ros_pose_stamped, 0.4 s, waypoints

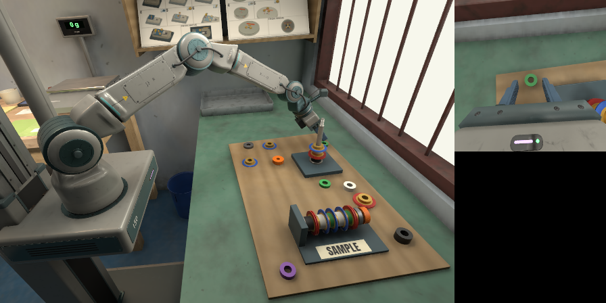R 790 290 63, 60 2 -80, 2 -100 0, 50. Base. Camera 414 -494 521, 1 84 -54, 100 -6 -7
pose: {position: {x: 0.7898, y: 0.2897, z: 0.0626}, orientation: {x: -0.949, y: -0.009, z: -0.314, w: 0.005}}
gripper: {position: 0.0501}
base: {forward: 0.0000, left: 0.0000, turn_left: 0.000}

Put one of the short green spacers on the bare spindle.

pose: {position: {x: 0.8124, y: 0.2895, z: 0.0256}, orientation: {x: -0.949, y: -0.007, z: -0.316, w: 0.006}}
